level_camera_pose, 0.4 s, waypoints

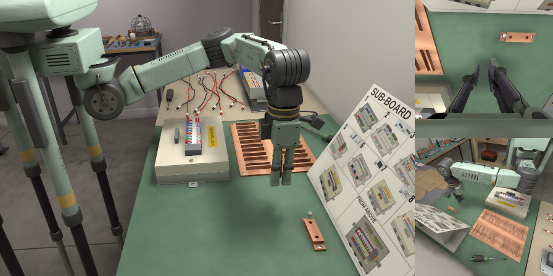R 134 427 615, -1 100 1, 5 1 -100, 19. Base. Camera 527, -3 47 88, 100 6 0
R533607404499600501505501400019 B500500500

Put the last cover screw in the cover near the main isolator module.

R550616393500600500551500414019
